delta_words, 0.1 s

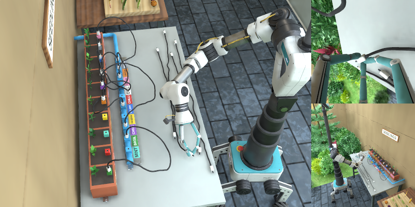R 160 1441 848, 19 69 -70, 45 57 69, 8, tips 0 -13 198, -3 8 195, -9 6 197. Base. Camera 2294, 0 78 62, 100 0 0

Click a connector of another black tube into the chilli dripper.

R left 2 up 5 ccw 1 tipleft 1 open 34t500532485i476477483m537478478
